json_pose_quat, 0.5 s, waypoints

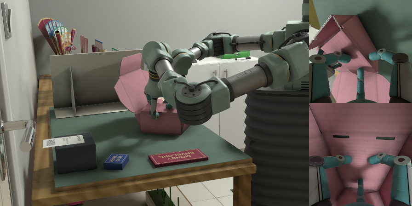R 511 -22 18, 10 14 -98, -86 51 -2, 75, tips 0 -30 132, 25 14 130, -67 39 147. L 516 129 96, 13 -42 -90, 8 91 -41, 45, tips 0 30 133, 24 -20 129, -26 -15 133. Base. Camera 91 1405 439, 32 -92 -23, -95 -32 -4
{"right": {"position": [0.511, -0.022, 0.018], "rotation": [0.080, -0.493, 0.866, 0.036], "gripper": 0.075, "thumb": [0.000, -0.030, 0.132], "index": [0.025, 0.014, 0.130], "middle": [-0.067, 0.039, 0.147]}, "left": {"position": [0.516, 0.129, 0.096], "rotation": [0.072, 0.024, 0.974, -0.213], "gripper": 0.045, "thumb": [0.000, 0.030, 0.133], "index": [0.024, -0.020, 0.129], "middle": [-0.026, -0.015, 0.133]}, "base": [0.000, 0.000, 0.000]}

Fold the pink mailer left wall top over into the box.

{"right": {"position": [0.511, -0.022, 0.009], "rotation": [0.077, -0.495, 0.865, 0.032], "gripper": 0.072, "thumb": [0.000, -0.031, 0.133], "index": [0.026, 0.015, 0.132], "middle": [-0.059, 0.038, 0.149]}, "left": {"position": [0.519, 0.144, 0.087], "rotation": [0.075, 0.026, 0.974, -0.214], "index": [0.029, -0.013, 0.136], "middle": [-0.027, -0.015, 0.133]}}
